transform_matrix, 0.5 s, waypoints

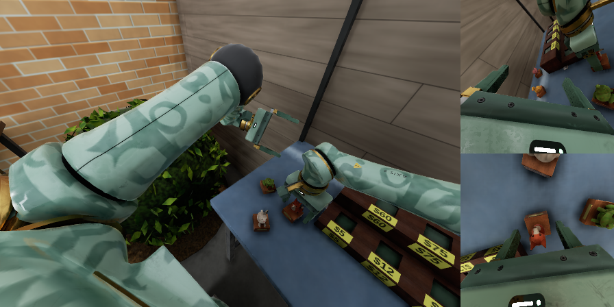R 489 27 822, -1 0 -100, 35 94 -1, 73. L 604 148 974, 17 -97 -18, -53 6 -84, 110. Base. Camera 174 50 1282, 58 44 -68, 60 -80 0
right matrix: -0.936 0.352 -0.014 0.489 0.353 0.936 -0.001 0.027 0.013 -0.006 -1.000 0.822; gripper: 0.073
left matrix: -0.829 -0.531 0.174 0.604 -0.245 0.065 -0.967 0.148 0.503 -0.845 -0.184 0.974; gripper: 0.110
base: 0.000 0.000 0.000

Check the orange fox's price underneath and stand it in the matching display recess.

right matrix: -0.936 0.352 -0.013 0.489 0.352 0.936 0.001 0.027 0.013 -0.004 -1.000 0.808
left matrix: -0.829 -0.531 0.174 0.604 -0.244 0.065 -0.968 0.148 0.502 -0.845 -0.183 0.975
